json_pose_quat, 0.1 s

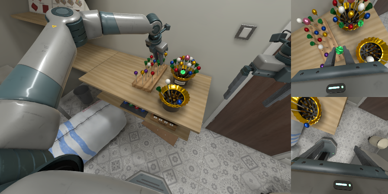R 504 -281 326, 0 0 -100, 0 -100 0, 128. L 797 117 261, 38 -13 -91, -49 -87 -8, 30. Base. Camera 132 21 645, 64 19 -75, 28 -96 0
{"right": {"position": [0.504, -0.281, 0.326], "rotation": [0.002, -1.000, 0.000, -0.001], "gripper": 0.128}, "left": {"position": [0.797, 0.117, 0.261], "rotation": [0.013, 0.944, -0.256, 0.207], "gripper": 0.030}, "base": [0.000, 0.000, 0.000]}

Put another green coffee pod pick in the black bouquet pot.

{"right": {"rotation": [0.002, -1.000, 0.000, -0.002]}, "left": {"position": [0.739, 0.095, 0.276], "rotation": [0.008, 0.907, -0.353, 0.228]}}
